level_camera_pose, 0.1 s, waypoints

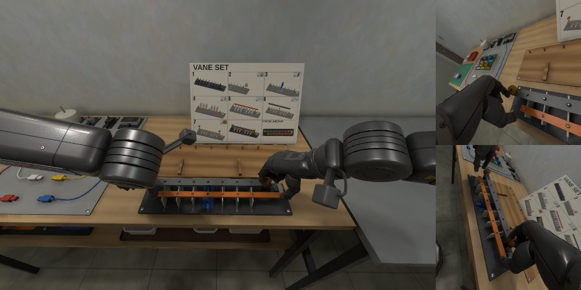R 142 364 239, 0 100 0, -70 -1 71, 23, tips 15 20 124, 16 72 126, 6 44 74, -10 40 66, -22 39 59. L -178 363 242, -1 100 0, 70 0 -71, 22, tips 15 -21 125, 14 -72 125, 6 -43 74, -10 -40 66, -21 -40 59. Base. Head 0 32. Camera 1265, 0 67 75, 100 0 0
R535591310500600500430499571023t500500500i500500500m500500500r500500500l500500500 L456591311499600500570500429022t500500500i500500500m500500500r500500500l500500500 B500500500 E500500

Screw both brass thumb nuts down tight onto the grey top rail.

R535591313500600500430500572026t500501500i497509500m500500499 L455591314500600500570500428027i500489501 E499499
